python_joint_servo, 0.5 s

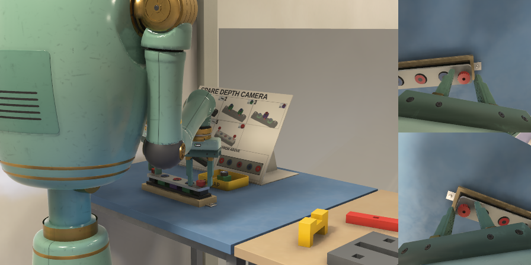R joints 4 -5 -7 107 122 138 124, 352 -183 62, 0 -1 -100, -17 99 -1, 44. L joints 53 5 -77 70 81 -101 -129, 433 -3 64, -1 0 -100, 68 73 0, 44. Torso joints 423. Base. Camera -1105 -790 496, 91 38 -18, 38 -92 -1
right.servo_j([0.061, -0.083, -0.127, 1.866, 2.135, 2.401, 2.161])
right.gripper.move(0.044)
left.servo_j([0.920, 0.079, -1.336, 1.216, 1.405, -1.771, -2.248])
left.gripper.move(0.044)
torso.move(0.423)
base.move(0.000, 0.000, 0.000)

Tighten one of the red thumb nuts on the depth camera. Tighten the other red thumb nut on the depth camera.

right.servo_j([0.105, 0.010, -0.202, 1.948, 2.049, 2.647, 2.075])
left.servo_j([0.960, 0.102, -1.324, 1.303, 1.486, -1.866, -2.166])
